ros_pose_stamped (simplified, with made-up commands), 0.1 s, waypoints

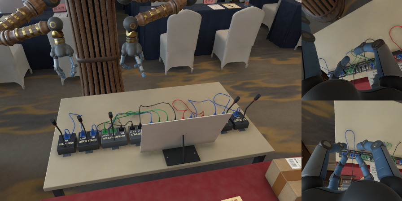R 505 -162 272, 27 5 -96, 51 84 19, 48, tips 0 -34 179, 34 0 179, 0 34 179, -33 0 179. L 470 232 253, 0 0 -100, -35 94 0, 24, tips 0 22 162, 143 0 160, 0 -22 163, -146 0 157. Base. Camera 1773 102 965, -79 15 -60, 19 98 0
right_pose: {position: {x: 0.5048, y: -0.1621, z: 0.2717}, orientation: {x: 0.275, y: 0.951, z: 0.064, w: 0.126}}
right_gripper: {position: 0.0480}
right_thumb: {thumb_x: 0.0000, thumb_y: -0.0338, thumb_z: 0.1791}
right_index: {index_x: 0.0339, index_y: -0.0003, index_z: 0.1787}
right_middle: {middle_x: -0.0001, middle_y: 0.0339, middle_z: 0.1789}
right_ring: {ring_x: -0.0335, ring_y: -0.0002, ring_z: 0.1792}
left_pose: {position: {x: 0.4705, y: 0.2324, z: 0.2527}, orientation: {x: -0.177, y: 0.984, z: -0.002, w: 0.000}}
left_gripper: {position: 0.0239}
left_thumb: {thumb_x: 0.0000, thumb_y: 0.0216, thumb_z: 0.1624}
left_index: {index_x: 0.1435, index_y: 0.0003, index_z: 0.1599}
left_middle: {middle_x: -0.0001, middle_y: -0.0219, middle_z: 0.1629}
left_ring: {ring_x: -0.1463, ring_y: 0.0002, ring_z: 0.1572}
base: {forward: 0.0000, left: 0.0000, turn_left: 0.000}

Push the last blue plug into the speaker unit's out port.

right_pose: {position: {x: 0.5032, y: -0.1639, z: 0.2725}, orientation: {x: 0.268, y: 0.954, z: 0.061, w: 0.118}}
right_gripper: {position: 0.0476}
right_index: {index_x: 0.0340, index_y: -0.0003, index_z: 0.1786}
right_middle: {middle_x: 0.0000, middle_y: 0.0342, middle_z: 0.1789}
right_ring: {ring_x: -0.0336, ring_y: -0.0002, ring_z: 0.1791}
left_pose: {position: {x: 0.4710, y: 0.2327, z: 0.2526}, orientation: {x: -0.181, y: 0.983, z: -0.005, w: -0.002}}
left_thumb: {thumb_x: 0.0000, thumb_y: 0.0217, thumb_z: 0.1623}
left_index: {index_x: 0.1459, index_y: 0.0003, index_z: 0.1576}
left_middle: {middle_x: -0.0001, middle_y: -0.0225, middle_z: 0.1628}
left_ring: {ring_x: -0.1463, ring_y: 0.0003, ring_z: 0.1571}
base: {forward: -0.0001, left: -0.0005, turn_left: 0.000}
